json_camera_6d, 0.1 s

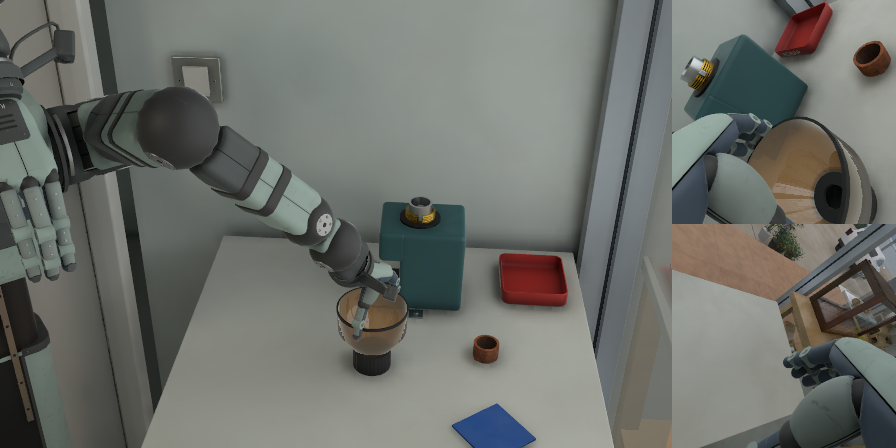R -247 8 763, 1 85 53, 54 44 -72, 81, tips 13 -10 103, 18 89 104, 3 90 105, -11 90 102. L 59 134 1357, 1 85 53, -49 47 -74, 81, tips 14 18 99, 18 -95 100, 3 -95 102, -10 -93 100. Base. Camera 932, -1 -85 -53
{"right": {"position": [-0.247, 0.008, 0.763], "rotation": [0.844, -0.288, 0.452, 0.536, 0.443, -0.718], "gripper": 0.081, "thumb": [0.013, -0.010, 0.103], "index": [0.018, 0.089, 0.104], "middle": [0.003, 0.090, 0.105], "ring": [-0.011, 0.090, 0.102]}, "left": {"position": [0.059, 0.134, 1.357], "rotation": [0.871, 0.252, -0.422, -0.491, 0.466, -0.736], "gripper": 0.081, "thumb": [0.014, 0.018, 0.099], "index": [0.018, -0.095, 0.100], "middle": [0.003, -0.095, 0.102], "ring": [-0.010, -0.093, 0.100]}, "base": [0.000, 0.000, 0.000]}

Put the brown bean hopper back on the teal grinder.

{"right": {"position": [-0.247, 0.009, 0.763], "rotation": [0.844, -0.288, 0.452, 0.536, 0.444, -0.718], "gripper": 0.081, "thumb": [0.013, -0.010, 0.103], "index": [0.018, 0.089, 0.104], "middle": [0.003, 0.090, 0.105], "ring": [-0.011, 0.090, 0.102]}, "left": {"position": [0.060, 0.133, 1.355], "rotation": [0.871, 0.251, -0.422, -0.491, 0.466, -0.736], "gripper": 0.081, "thumb": [0.011, 0.004, 0.103], "index": [0.018, -0.086, 0.104], "middle": [0.003, -0.085, 0.105], "ring": [-0.010, -0.090, 0.101]}, "base": [0.000, 0.000, 0.000]}
